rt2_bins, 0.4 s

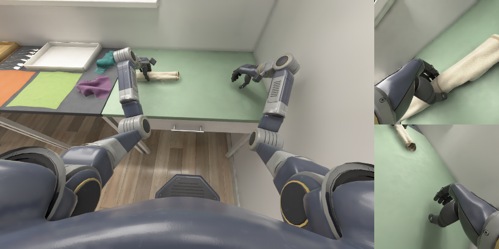R 652 -247 849, 14 11 -98, 78 61 17, 39, tips 15 20 124, 21 74 125, 4 74 125, -12 75 122, -28 77 110. L 724 267 830, 14 0 -99, -99 1 -14, 40, tips 18 -10 125, 21 -65 126, 4 -65 127, -13 -64 122, -28 -58 109. Base. Head 3 60. Camera 101 3 1334, 49 3 -87, 5 -100 0

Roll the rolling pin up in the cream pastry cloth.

0 128 128 128 128 128 128 151 128 128 128 128 128 128 128 128 128 128 128 128 128 128 128 128 127 130 128 128 128 187 128 128 128 128 128 128 128 128 128 128 128 128 128 128 128 128 128 128 128 128
